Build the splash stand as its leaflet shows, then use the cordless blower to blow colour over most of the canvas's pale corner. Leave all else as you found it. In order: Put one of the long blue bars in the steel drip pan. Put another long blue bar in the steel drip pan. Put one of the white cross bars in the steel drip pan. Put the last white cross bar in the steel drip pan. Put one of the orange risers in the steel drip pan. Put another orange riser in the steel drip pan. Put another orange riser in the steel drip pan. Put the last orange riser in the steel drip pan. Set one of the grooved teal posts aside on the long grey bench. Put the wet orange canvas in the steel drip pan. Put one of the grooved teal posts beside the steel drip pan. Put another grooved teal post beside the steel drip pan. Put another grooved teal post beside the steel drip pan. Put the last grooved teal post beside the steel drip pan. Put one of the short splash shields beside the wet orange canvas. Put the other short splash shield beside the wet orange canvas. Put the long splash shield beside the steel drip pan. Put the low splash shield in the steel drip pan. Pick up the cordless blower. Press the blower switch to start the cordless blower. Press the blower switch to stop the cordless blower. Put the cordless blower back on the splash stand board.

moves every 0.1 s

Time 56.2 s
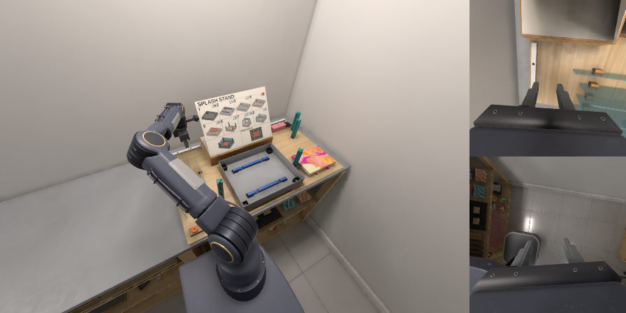C547 R627623199520597517564500423060e546539167 L431655420495599513544514411036e440582333 E565547

L465519529501498503500
L478522519
L490521510
L498512504
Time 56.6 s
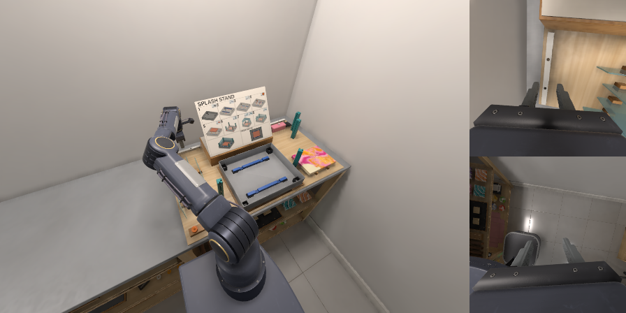C547 R627623199520597516564500423060e546539167 L422664427493599514545515412036e441595342 E565547

L500504501
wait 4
L501498499
hold
hold
hold
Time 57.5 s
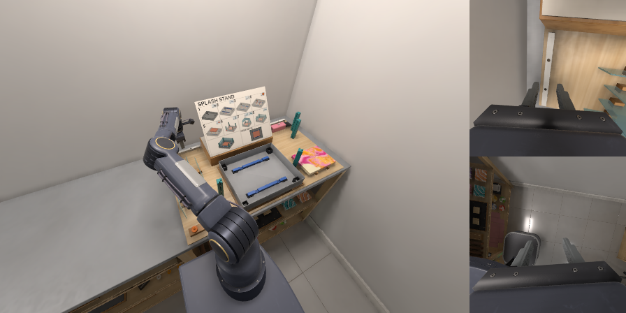C547 R627623199520597516564500423060e546539167 L423665427493599514545516412036e441596342 E565547

L501509502500501500500
L502519504500502500500
L502526505
L501526504
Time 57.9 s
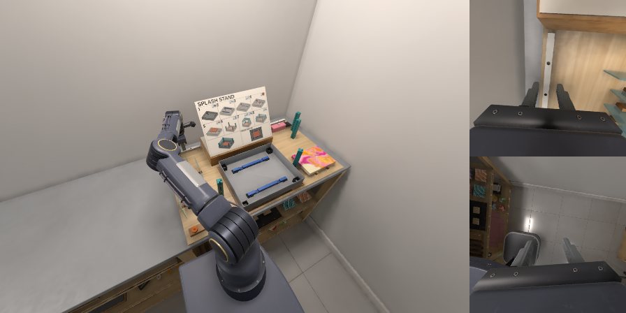C547 R627623199520597516564500423060e546539167 L423671429493599514543516411036e442600344 E565547

L499521502
L499516502
L499513501
L499511501500500500464
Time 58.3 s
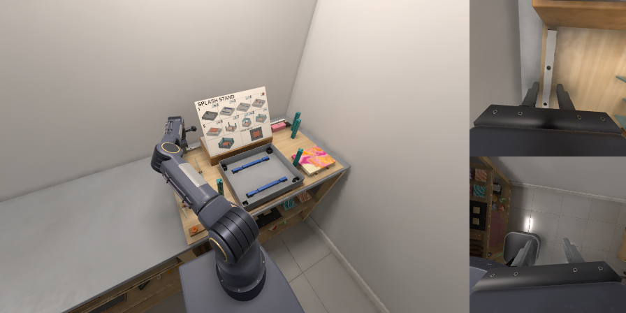C547 R627623199520597516564500423060e546539167 L423679430493599514543516411036e442606346 E565547

L500507500
L501504500
hold
hold
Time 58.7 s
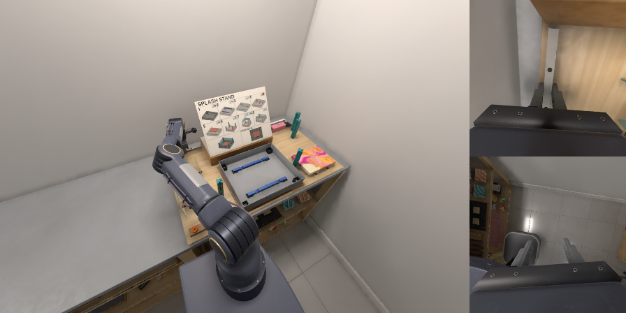C547 R627623199520597516564500423060e546539167 L422682430493599514543516411015e442607347 E565547

hold
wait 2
L501487498
L502473495
L502458491
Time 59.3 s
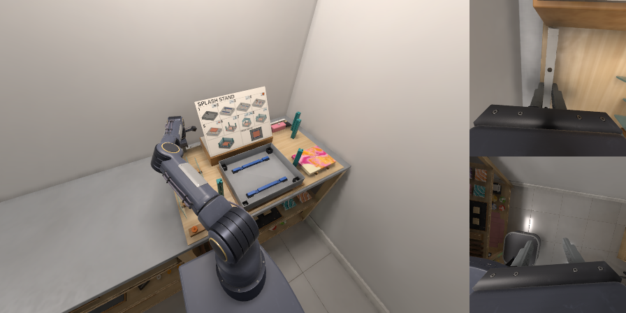C547 R627623199520597516564500423060e546539167 L423677429493599514543516411015e442604345 E565547

L502451487500501499500
L502452484500504497500
L501457481500507495500
L500465479500511493500
